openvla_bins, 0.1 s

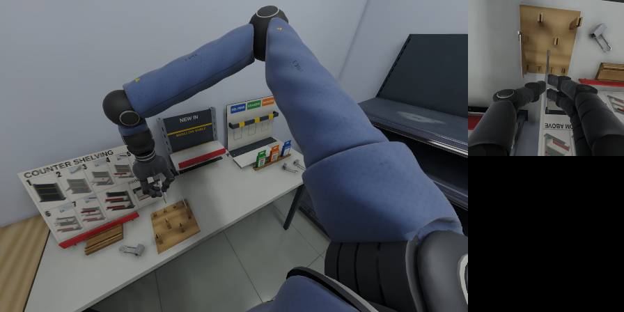R -300 137 640, -5 75 66, -84 33 -43, 0, tips 0 -10 176, 15 9 178, -15 9 177. Base. Camera 656, 0 -79 -61

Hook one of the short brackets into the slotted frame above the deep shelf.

129 111 133 126 127 129 0 128 128 128 128 128 128 128 128 128 128 128 128
